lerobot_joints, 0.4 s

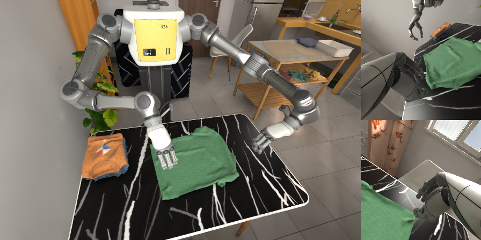R joints 54 34 -60 101 23 -69 71, 723 -41 911, 15 15 -98, 98 11 16, 26, tips 15 29 134, 25 72 135, 6 72 136, -12 72 132. L joints 52 50 -33 56 113 -80 -77, 719 360 883, 4 -25 -97, -18 95 -25, 26, tips 15 -29 134, 25 -71 135, 7 -72 135, -11 -72 131. Torso joints 715. Base. Camera 1094 -113 1461, -71 20 -67, 23 97 4
{"right_j1.pos": 53.6, "right_j2.pos": 34.2, "right_j3.pos": -59.9, "right_j4.pos": 101.0, "right_j5.pos": 23.2, "right_j6.pos": -68.7, "right_j7.pos": 71.4, "right_grip.pos": 25, "right_thumb_x.pos": 15.1, "right_thumb_y.pos": 29.4, "right_thumb_z.pos": 134.2, "right_index_x.pos": 25.2, "right_index_y.pos": 71.8, "right_index_z.pos": 135.3, "right_middle_x.pos": 6.2, "right_middle_y.pos": 71.9, "right_middle_z.pos": 135.7, "right_ring_x.pos": -11.5, "right_ring_y.pos": 72.3, "right_ring_z.pos": 131.5, "left_j1.pos": 52.0, "left_j2.pos": 50.4, "left_j3.pos": -33.2, "left_j4.pos": 55.6, "left_j5.pos": 112.9, "left_j6.pos": -80.4, "left_j7.pos": -76.6, "left_grip.pos": 25, "left_thumb_x.pos": 15.0, "left_thumb_y.pos": -29.2, "left_thumb_z.pos": 134.1, "left_index_x.pos": 25.2, "left_index_y.pos": -71.5, "left_index_z.pos": 135.5, "left_middle_x.pos": 6.6, "left_middle_y.pos": -72.0, "left_middle_z.pos": 135.3, "left_ring_x.pos": -11.1, "left_ring_y.pos": -72.2, "left_ring_z.pos": 131.4, "t1.pos": 715.5, "forward.pos": 0.0, "left.pos": 0.0, "turn_left.pos": 0.0}

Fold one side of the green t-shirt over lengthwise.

{"right_j1.pos": 57.2, "right_j2.pos": 35.3, "right_j3.pos": -63.4, "right_j4.pos": 101.7, "right_j5.pos": 31.3, "right_j6.pos": -78.0, "right_j7.pos": 70.6, "right_grip.pos": 25, "right_thumb_x.pos": 14.7, "right_thumb_y.pos": 28.8, "right_thumb_z.pos": 134.0, "right_index_x.pos": 24.8, "right_index_y.pos": 72.4, "right_index_z.pos": 135.1, "right_middle_x.pos": 6.2, "right_middle_y.pos": 71.9, "right_middle_z.pos": 135.7, "right_ring_x.pos": -11.5, "right_ring_y.pos": 72.7, "right_ring_z.pos": 131.2, "left_j1.pos": 52.0, "left_j2.pos": 50.4, "left_j3.pos": -33.2, "left_j4.pos": 55.6, "left_j5.pos": 112.9, "left_j6.pos": -80.4, "left_j7.pos": -76.6, "left_grip.pos": 25, "left_thumb_x.pos": 14.6, "left_thumb_y.pos": -29.4, "left_thumb_z.pos": 134.0, "left_index_x.pos": 25.2, "left_index_y.pos": -71.4, "left_index_z.pos": 135.5, "left_middle_x.pos": 6.5, "left_middle_y.pos": -72.1, "left_middle_z.pos": 135.7, "left_ring_x.pos": -11.0, "left_ring_y.pos": -72.3, "left_ring_z.pos": 131.4, "t1.pos": 715.8, "forward.pos": 0.0, "left.pos": 0.0, "turn_left.pos": 0.0}
